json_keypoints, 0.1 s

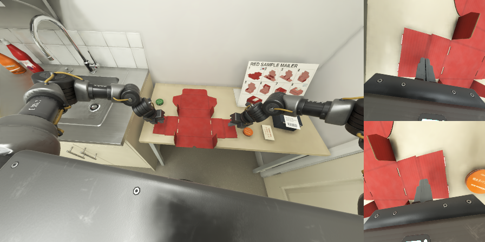R 556 -216 54, 20 29 -93, 12 -95 -28, 0. L 504 212 54, 27 -24 -93, 12 -95 28, 0. Base. Camera 118 12 697, 53 10 -84, 18 -98 0
{"right": {"points": [531.4, -250.9, 165.8, 554.4, -206.1, 56.4, 556.7, -225.1, 50.9]}, "left": {"points": [471.2, 240.3, 165.6, 504.8, 202.2, 56.5, 502.4, 221.4, 50.9]}, "base": [0.0, 0.0, 0.000]}

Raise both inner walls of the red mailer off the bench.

{"right": {"points": [545.9, -252.9, 164.6, 556.0, -200.5, 53.4, 562.4, -256.1, 42.4]}, "left": {"points": [486.0, 247.4, 164.7, 508.8, 199.5, 53.4, 501.6, 255.0, 42.6]}, "base": [-0.1, 0.0, 0.000]}
